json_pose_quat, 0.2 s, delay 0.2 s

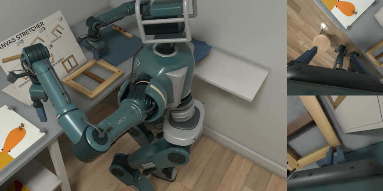R 443 -201 836, 0 -1 -100, 86 -51 1, 11. L 329 381 1071, 0 0 -100, 26 -97 0, 110. Base. Camera -139 901 1772, 18 -69 -70, -95 -31 6
{"right": {"position": [0.443, -0.201, 0.836], "rotation": [0.004, 0.869, 0.494, -0.001], "gripper": 0.011}, "left": {"position": [0.329, 0.381, 1.071], "rotation": [0.002, -0.992, -0.130, 0.001], "gripper": 0.110}, "base": [0.000, 0.000, 0.000]}

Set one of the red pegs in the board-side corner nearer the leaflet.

{"right": {"position": [0.443, -0.202, 0.835], "rotation": [-0.001, 0.869, 0.494, -0.005], "gripper": 0.021}, "left": {"position": [0.330, 0.381, 1.072]}}
